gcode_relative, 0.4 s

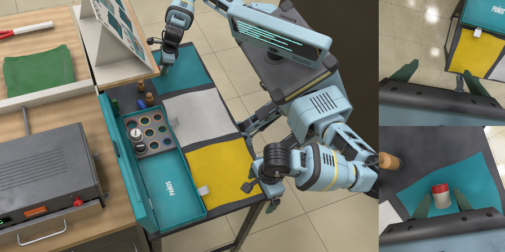R 477 -317 32, 24 -6 -97, -23 -97 1, 56. L 406 439 229, 0 0 -100, 0 -100 0, 110. Base. Camera 819 783 1278, -23 -51 -83, -94 35 5

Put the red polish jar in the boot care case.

T1 G91 G1 X4.9 Y-0.7 Z0.3 A2.7 B12.3 C-0.2 S55.6
